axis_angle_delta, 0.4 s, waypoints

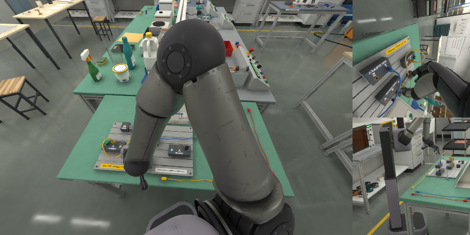R 393 11 150, 40 -44 -80, 58 80 -15, 16, tips 12 19 104, 13 60 106, 5 36 63, -9 34 55. Base. Camera 118 -33 669, 56 -27 -79, -44 -90 0

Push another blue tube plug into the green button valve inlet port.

position: 2.5 -9.2 0.5; rotation: 0.19 0.23 -0.96 27.6; gripper: 1.6; thumb: 0.0 0.0 0.0; index: -0.1 -0.1 0.0; middle: 0.0 0.0 0.0; ring: 0.0 0.0 0.0
base: 0.0 0.0 0.0
